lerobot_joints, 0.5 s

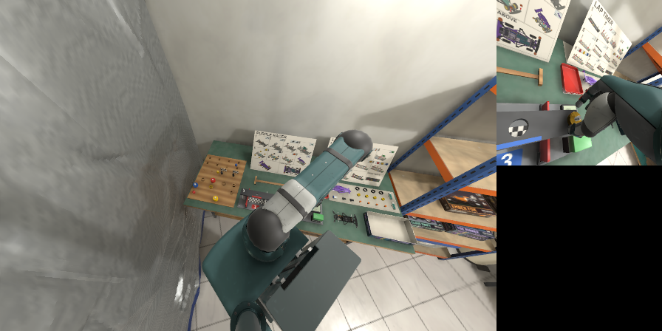R joints 91 67 120 -43 0, 62 -434 128, 0 0 -100, -2 -100 0, 25, tips 7 16 124, 15 69 126, 7 44 74. Torso joints 910. Base. Camera -8 127 1053, 45 -39 -80, -65 -76 0
{"j1.pos": 91.4, "j2.pos": 66.8, "j3.pos": 119.9, "j4.pos": -43.5, "j5.pos": -0.3, "grip.pos": 26, "thumb_x.pos": 6.9, "thumb_y.pos": 16.3, "thumb_z.pos": 124.4, "index_x.pos": 14.9, "index_y.pos": 68.7, "index_z.pos": 125.5, "middle_x.pos": 6.6, "middle_y.pos": 43.7, "middle_z.pos": 74.2, "t1.pos": 910.0, "forward.pos": 0.0, "left.pos": 0.0, "turn_left.pos": 0.0}

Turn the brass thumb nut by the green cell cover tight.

{"j1.pos": 92.2, "j2.pos": 67.7, "j3.pos": 124.0, "j4.pos": -49.0, "j5.pos": 0.2, "grip.pos": 17, "thumb_x.pos": 15.1, "thumb_y.pos": 24.3, "thumb_z.pos": 124.6, "index_x.pos": 14.9, "index_y.pos": 68.3, "index_z.pos": 125.5, "middle_x.pos": 6.6, "middle_y.pos": 43.8, "middle_z.pos": 74.3, "t1.pos": 910.0, "forward.pos": 0.3, "left.pos": 0.0, "turn_left.pos": 0.1}
